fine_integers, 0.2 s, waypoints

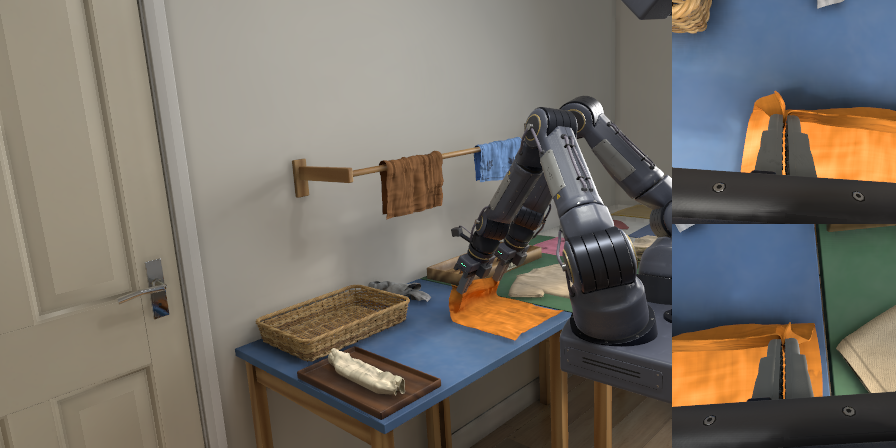R 541 -148 85, 48 0 -88, 0 -100 0, 2. L 544 19 93, 50 0 -87, 0 -100 0, 2. Base. Camera -456 1273 631, 76 -62 -20, -64 -76 -9
54106,-14800,8540,-30380,15,-7838,212,54369,1933,9296,30350,-67,8052,233,0,0,0

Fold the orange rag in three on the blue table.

53250,-15099,8423,-30201,-35,-8926,399,53594,1818,8777,30106,-89,9103,401,1,10,0
